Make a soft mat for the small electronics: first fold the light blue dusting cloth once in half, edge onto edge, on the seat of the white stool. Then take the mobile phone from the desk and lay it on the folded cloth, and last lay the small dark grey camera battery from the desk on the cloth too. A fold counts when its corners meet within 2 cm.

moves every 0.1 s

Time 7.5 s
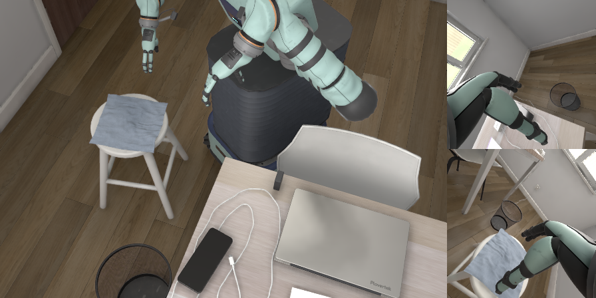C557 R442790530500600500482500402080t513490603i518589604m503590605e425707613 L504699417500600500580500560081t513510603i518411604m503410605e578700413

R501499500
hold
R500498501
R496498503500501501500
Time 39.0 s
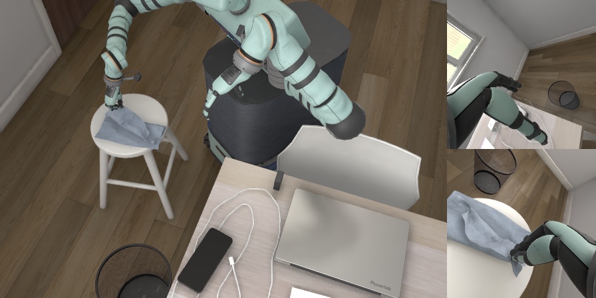C557 R408827507513594532452534419000t512535605i519538604m504541606e414779586 L504711417500600500580500560081t513510603i518411604m503410605e575715410

R480507480509488494500
R480512480509488494500
R480517481509488495500
R481521483508489495500
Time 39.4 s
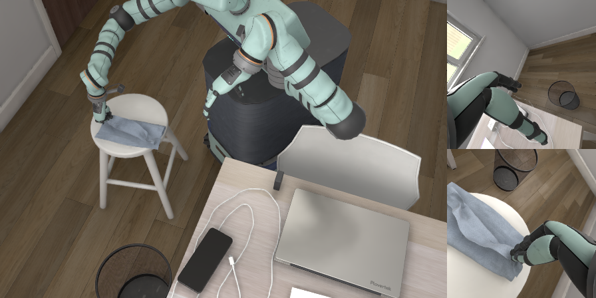C557 R399832498514586548471550418000t512535605i519538604m504541606e413779569 L504711417500600500580500560081t513510603i518411604m503410605e576715410

R485524487507491496500
R488524492505494498500
R491521497502496500500
R495517500
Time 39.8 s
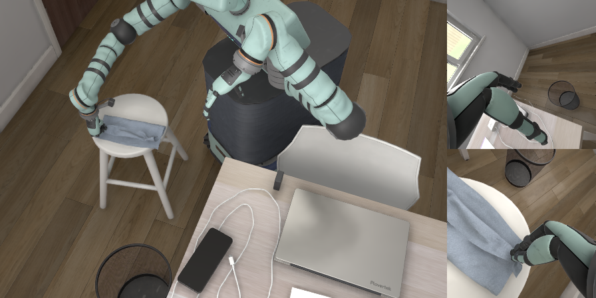C557 R393842494513581557483558421000t512535605i519538604m504541606e416782556 L504711417500600500580500560081t513510603i518411604m503410605e576715410

R498509501
R500502501
hold
R500499501500500500500
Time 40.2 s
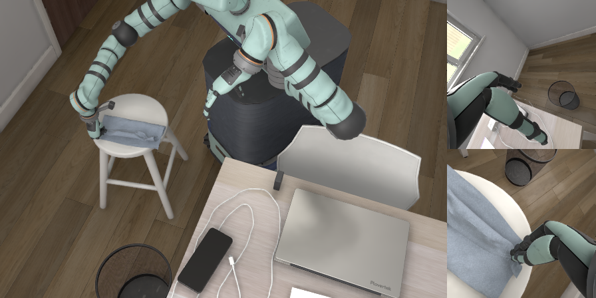C557 R393845494512582556483558420000t512535605i519538604m504541606e416783556 L504711417500600500580500560081t513510603i518411604m503410605e576715410

hold
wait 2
Rt502511495i498496498m500498498
Rt501498498i499507501m499507499
R501498500t501489499i500517502m499512500
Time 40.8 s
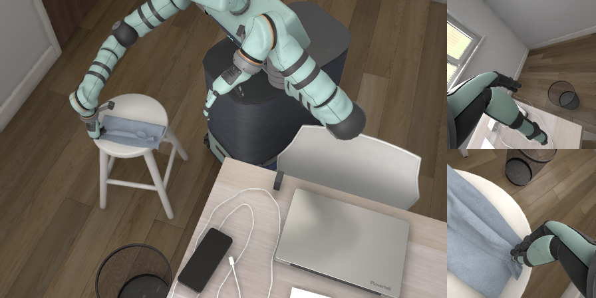C557 R393845494512582557483558420000t511534604i519539604m504542605e416783555 L504711417500600500580500560081t513510603i518411604m503410605e576715410

Rt501489501i500516502
Rt501491500i499514500m500509500
R500498501t500496500i499506499
hold
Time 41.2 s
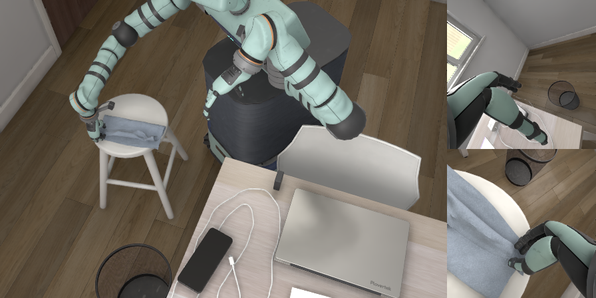C557 R393845494512582557483558420019t513524604i518556606m503555605e416782555 L504711417500600500580500560081t513510603i518411604m503410605e576715410

hold
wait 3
R500498500
R500495495
R499489491
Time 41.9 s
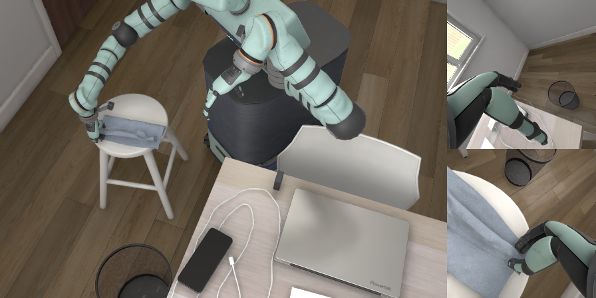C557 R392845493512582557483558420020t513523604i518556605m503556605e417782554 L504711417500600500580500560081t513510603i518411604m503410605e576715410

R500478492
R504470495498500501500
R516476503491500502500
R530488511486500503500
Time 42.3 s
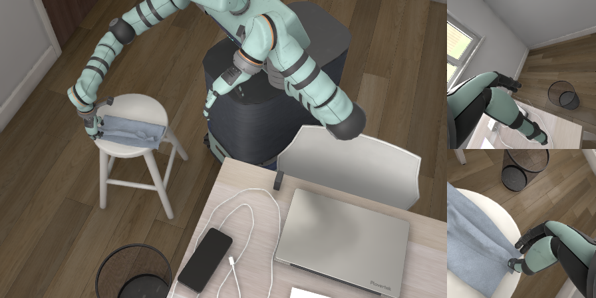C557 R395835491511585552482553417020t513523604i518556605m503556605e414780558 L504711417500600500580500560081t513510603i518411604m503410605e576715410

R537496515483500503500
R538500516482500503500
R538501516482500503500
R539502515483500502500
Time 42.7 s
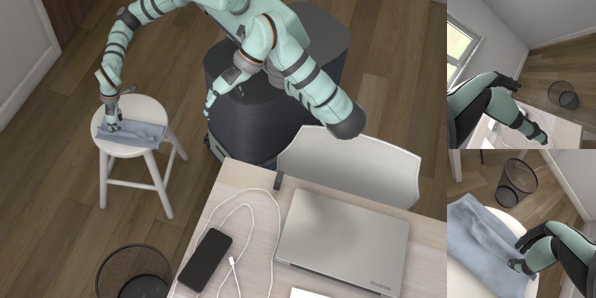C557 R411835496505596528480528406020t513523604i518556605m503556605e418786580 L504711417500600500580500560081t513510603i518411604m503410605e576715410

R539505515485499502500
R538509515489499502500
R533513512
R525517509500500499500
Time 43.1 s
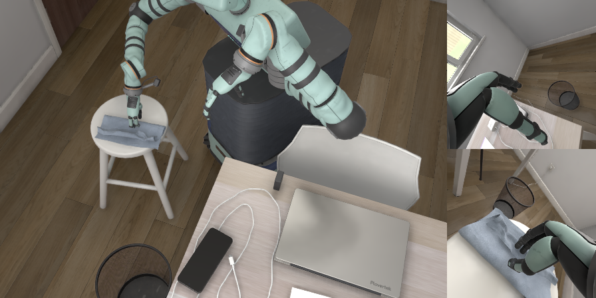C557 R427839502502599512480512403020t513523604i518556605m503556605e426793593 L504711417500600500580500560081t513510603i518411604m503410605e575715410

R514518501
R504515492
R499508485499500501500
R497501481496500501500
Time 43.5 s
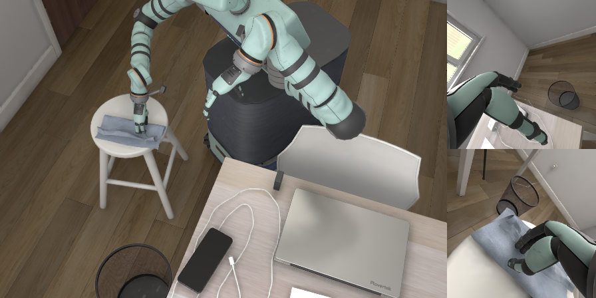C557 R430846499502599512480512403020t513523604i518556605m503556605e429797590 L504711417500600500580500560081t513510603i518411604m503410605e575715410

R496499480495500501500
R496498481495500501500
R496498481495500501500
R495497481495500501500
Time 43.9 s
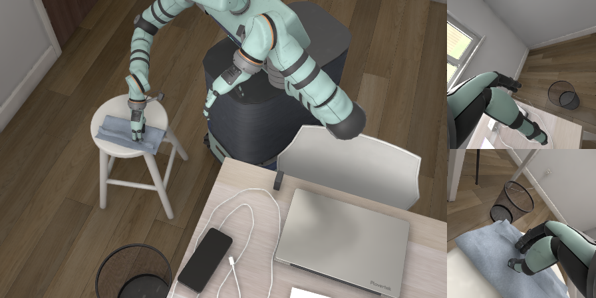C557 R428846490501600505480505402020t513523604i518556605m503556605e430799584 L504711417500600500580500560081t513510603i518411604m503410605e575715410

R496491481495500501500
R497483483
R498479488498500501500
R499479492
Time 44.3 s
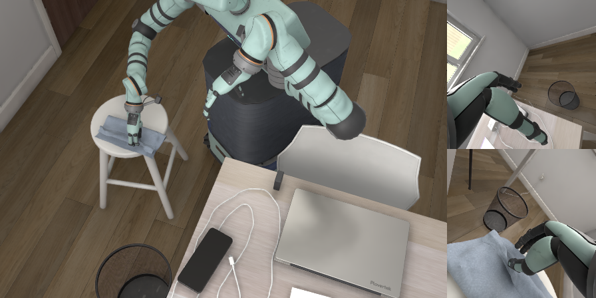C557 R426840482500600500480500402020t513523604i518556605m503556605e429799579 L504711417500600500580500560081t513510603i518411604m503410605e575715410

R500486497
R500494500
hold
hold
hold
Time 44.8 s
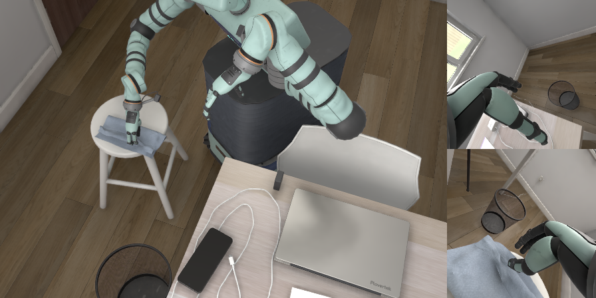C557 R426837481500600500480500402020t513523604i518556605m503556605e427798578 L504711417500600500580500560081t513510603i518411604m503410605e575715410

R497500511499502500500t500501500i500498500m500499500
R493502523497505501500t500505499i500497499
R490504532495507501500t500502500i500498500m500499500
R488507535495508501500t500501500i500499500
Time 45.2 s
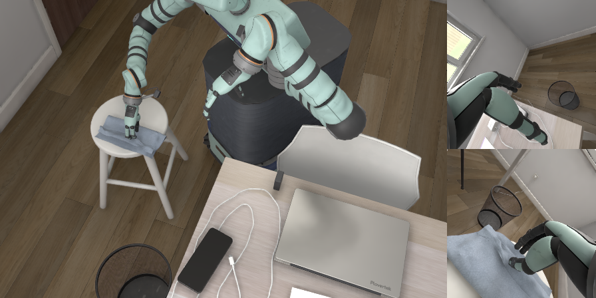C557 R423839489499600496473495404015t513526604i518553605m503555605e430798588 L504711417500600500580500560081t513510603i518411604m503410605e576715410

R490510529497505501500t501506498i500496499m500498499
R494512519499502501500t500499500i500501500m500501500
R497508510t500504499i500497499m500499500
Rt501508498i500494499m500497500
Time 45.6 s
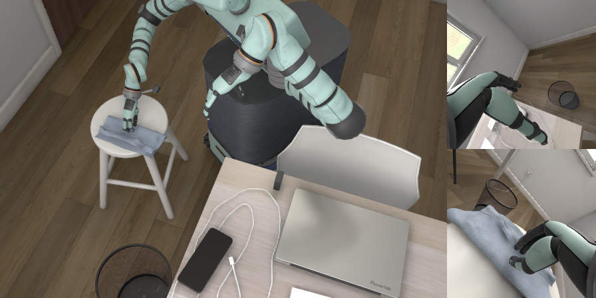C557 R420843498498600493469492405013t513528603i518552605m503554605e433797597 L504711417500600500580500560081t513510603i518411604m503410605e575715410

Rt501513496i500492497m500495498
Rt499496502i500502502m500499501
R501499500t499495502i500503502m500501501
R501501500t499491503i500505502
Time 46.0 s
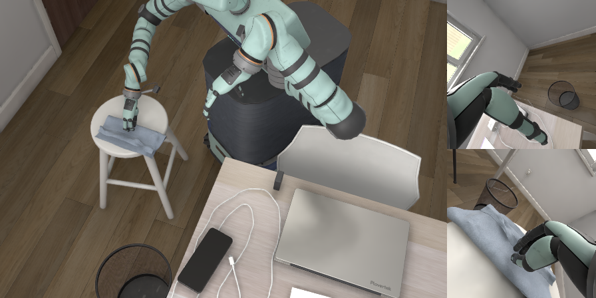C557 R420843498498600493469493405007t513531603i518550605m503552605e433797597 L504711417500600500580500560081t513510603i518411604m503410605e575715410

R500503501
R500504501
R501504500
R501504500
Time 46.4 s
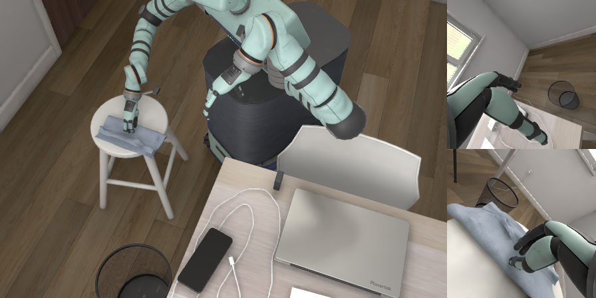C557 R420846498498600493469493405013t512527605i518552606m503552605e434798597 L504711417500600500580500560081t513510603i518411604m503410605e575715410

R501504501
R500504501
R500504500499500500500
R501498501500500500500
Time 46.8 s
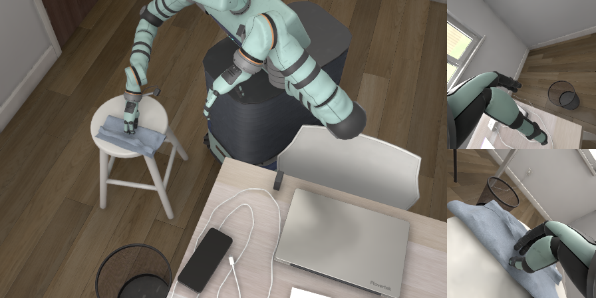C557 R420847498498600492469492405013t512526605i518552606m503552605e434799597 L504711417500600500580500560081t513510603i518411604m503410605e576714410

R500498501
hold
hold
hold
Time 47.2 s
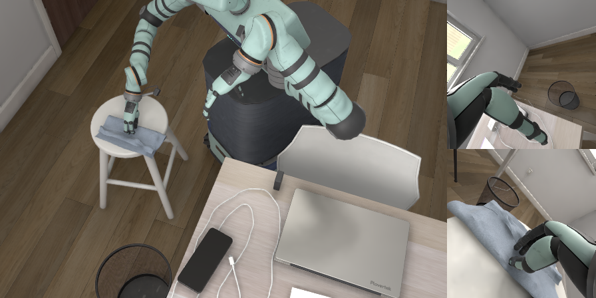C557 R420847498498600493469493405013t513526605i518552606m503552605e434799597 L504711417500600500580500560081t513510603i518411604m503410605e575715410

hold
R500499500t500498500i500502500m500502500
R499500500t500491500i500507500m500507500
R499501501t500484499i500513500m500512500
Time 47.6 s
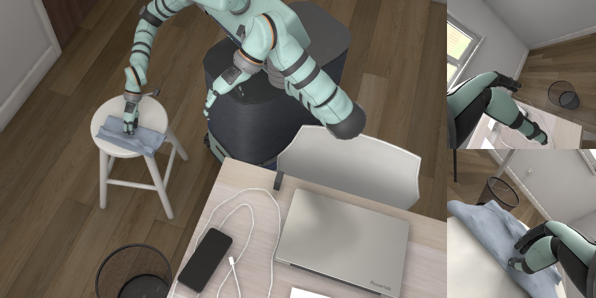C557 R420847498498600493469493405020t513523604i518556606m503557605e434799597 L504711417500600500580500560081t513510603i518411604m503410605e575715410

R498501502t500477499i500516500m500516500
R498501502t500471498i500517500m500517500
R498501502t500467496i500517499m500518500
R497502502t501468493i500517499m500518500
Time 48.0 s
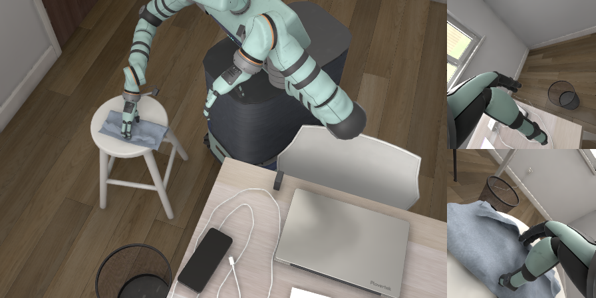C557 R419847498498600493469493405074t513492602i518578605m503579606e433798597 L504711417500600500580500560081t513510603i518411604m503410605e575715410

R497501502499500500500t501475492i500514499m500514500
R498499502t501486494
R498499502t500497498
R498500501t499508504
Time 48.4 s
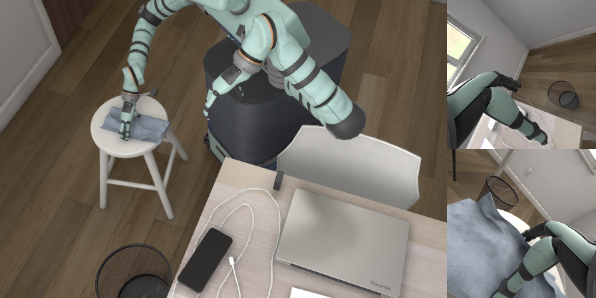C557 R417848499498600493469492405080t514476597i518588605m503589605e433798597 L504711417500600500580500560081t513510603i518411604m503410605e575715410

R498500501t499513506
R498500501t499513506
R498501501t499512505
R498502501t499513505
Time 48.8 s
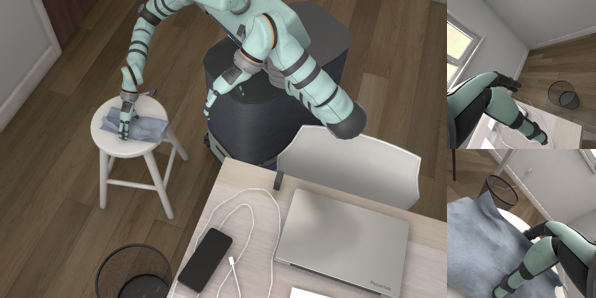C557 R416848499498600493469493405080t514483601i518588605m503589605e433797597 L504711417500600500580500560081t513510603i518411604m503410605e575715410

R497501501t498513505
R497501501t498514505
R497501501t498513504
R497501502t498513504
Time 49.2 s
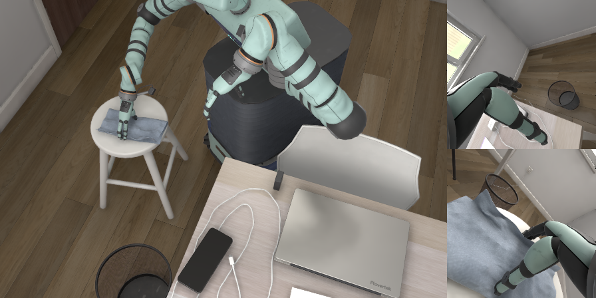C557 R415848500498600494469494405080t514488603i518588605m503589605e432796597 L504711417500600500580500560081t513510603i518411604m503410605e575715410

R497501502
R497501501
R497501501
R497501501t497507502
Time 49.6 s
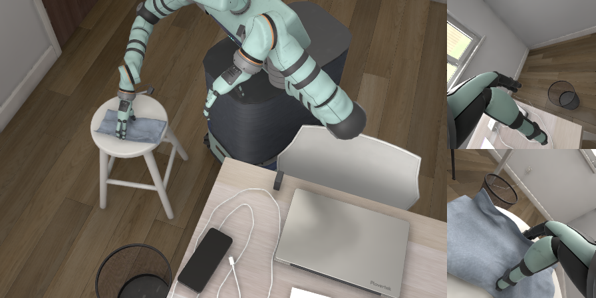C557 R414847500498600494469493405080t514493604i518588605m503589605e431796598 L504711417500600500580500560081t513510603i518411604m503410605e575715410

R497501501
R497501502t497505501
Rt497504501
R499501501t497502500
Rt497501500
Rt498500500
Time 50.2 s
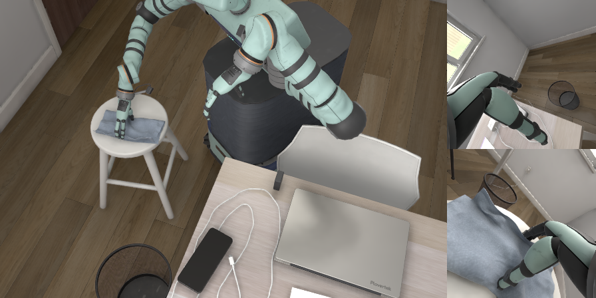C557 R413847500498600493469493405080t512493604i518588605m503589605e431795598 L504711417500600500580500560081t513510603i518411604m503410605e575715410

Rt498500500
Rt498499500
Rt499504500i500498501m500498500
Rt500504500i500495501m500495500
R501501502501500500500
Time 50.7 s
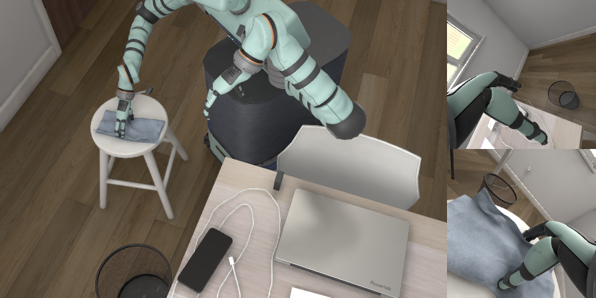C557 R413847500498600494469493405078t512494604i518584606m503586605e431795598 L504711417500600500580500560081t513510603i518411604m503410605e575715410

R501502503502500500500t501503501i500497500m500495500
Rt501508501i500498500m500499500
R500500501503500499500t501514501i500494501m500497500
R500500500505500498500t501518501i500492501m500496500
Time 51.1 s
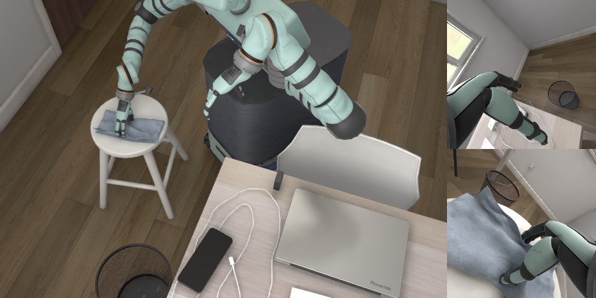C557 R413848501499600499469499405066t513502605i518579606m503583605e430795597 L504711417500600500580500560081t513510603i518411604m503410605e575715410

R500500499506500498500t501512501i500494501
R500499500506500498500t500506500i500497500m500497500
Rt500500499m500497500
R500501501502500499500t500497499i500498499m500498500
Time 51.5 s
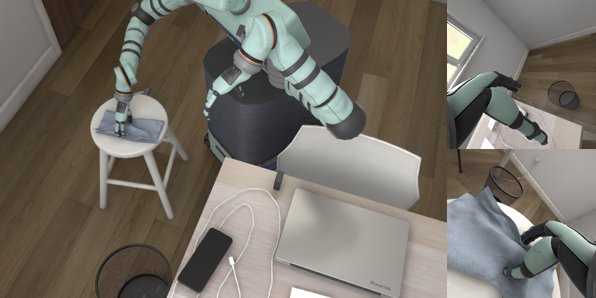C557 R413847501502600505469505405055t513510605i518577606m503579605e427794594 L504711417500600500580500560081t513510603i518411604m503410605e575715410

Rt500498499i500497499m500497500
hold
Rm500497500
Ri500498500m500496500
hold
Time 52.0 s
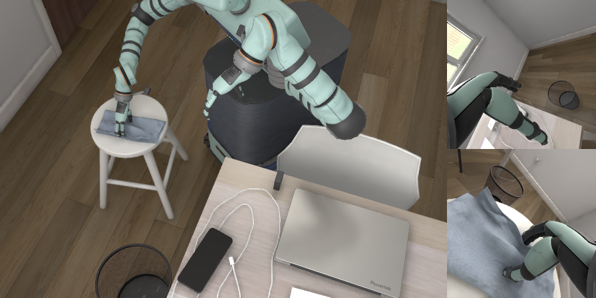C557 R413847501502600505469505405054t513509604i518574605m503577605e427794594 L504711417500600500580500560081t513510603i518411604m503410605e575715410

hold
Rt500501500
R501501502500500500500
R501503502498500501500
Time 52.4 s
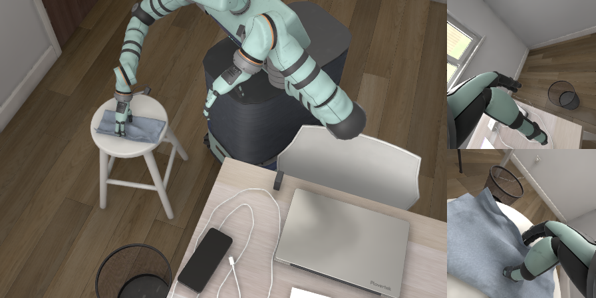C557 R413847501501600504469504405053t513509604i518574605m503576605e427794594 L504711417500600500580500560081t513510603i518411604m503410605e575715410

R501504502497500501500
R501503502497500501500
R501503502
hold
R501503501500500500500
hold
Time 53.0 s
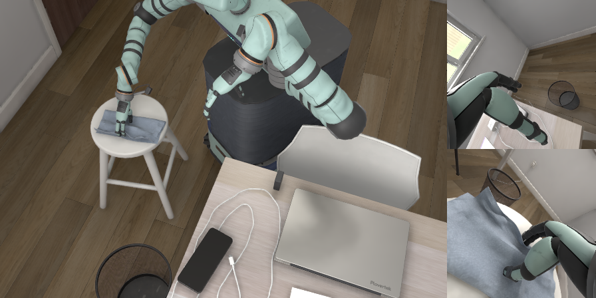C557 R413848501500600500469500405053t513509604i518574605m503575605e429795596 L504711417500600500580500560081t513510603i518411604m503410605e575715410

hold
R501503502t500498501i500500501m500500501
R501503504t500492501i500505501m500504501
R501503505t500485501i500508501m500509501
R502503505t500484499i500511499m500510500
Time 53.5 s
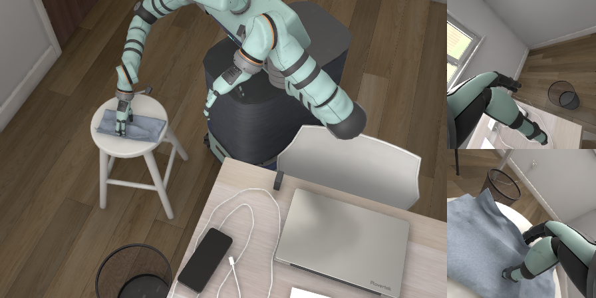C557 R413848501500600500469500405060t513505605i517577607m503579605e429794596 L504711417500600500580500560081t513510603i518411604m503410605e575715410

R502503504t500485498i500511498m500509500
R501503504t500489497i501511497m500508499
R501503504t501492498
R501502504501500500500t501495498i501505498m500504500
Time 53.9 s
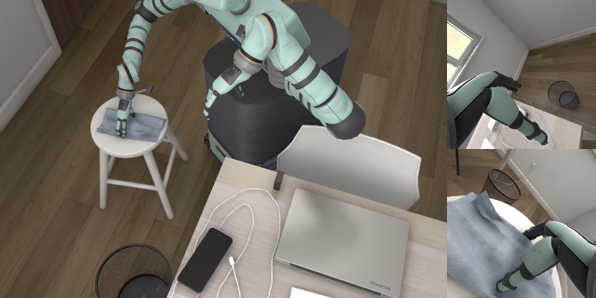C557 R414848503499600499469499405080t513490603i518589604m503588604e430794598 L504711417500600500580500560081t513510603i518411604m503410605e575715410

hold
R501501502t500499499m500501501
Rt500501501i500501500m500500501
Rt499504502m500499501
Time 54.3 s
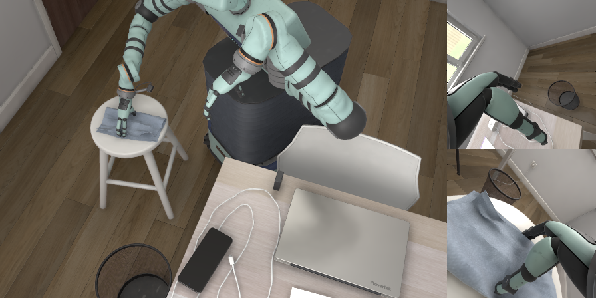C557 R414848504499600499469499405080t513488602i518589604m503590605e430794599 L504711417500600500580500560081t513510603i518411604m503410605e575715410

Ri499500500m500498501
Rt500504501i500498500m500497501
Rt500501500i500499500m500498501
Rt500509502i500494502m500493501
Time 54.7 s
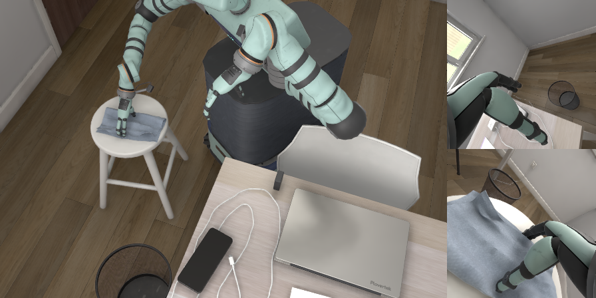C557 R414848503499600499469499405080t513491603i518588604m503590605e430794599 L504711417500600500580500560081t513510603i518411604m503410605e575715410

Rt500514503i500491503m500491501
Rt500511503i500492502
Rt500506502i500496501m500495501
Rt501502500i500500499
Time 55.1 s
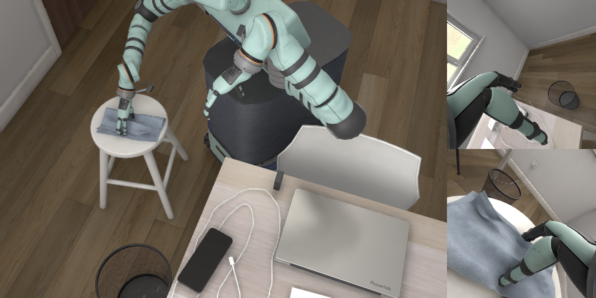C557 R414848503499600500469500405071t512498606i518580607m503583605e430794598 L504711417500600500580500560081t513510603i518411604m503410605e575715410

Rt501500500i500503499m500499500
R500498501500500500500t500499500m500501500
R501492501501499500500t500499500
R502486500501498500500t500498500i500504499
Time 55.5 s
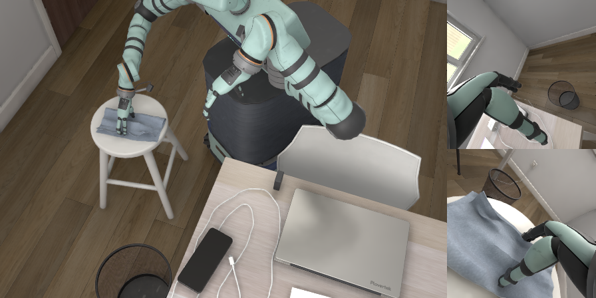C557 R414847503499600500469500405073t512497605i518580607m503584605e429793599 L504711417500600500580500560081t513510603i518411604m503410605e575715410

R506482500500494500500t500496499i500507498m500503500
R509482499500489499500
R508486499500489499500i500504499
R506490499500492500500
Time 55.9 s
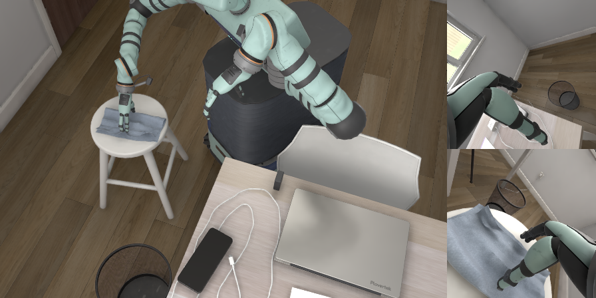C557 R417840503500600500482500402080t512493604i518585606m503587606e425788599 L504711417500600500580500560081t513510603i518411604m503410605e575715410

R504494500500495500500
hold
hold
hold
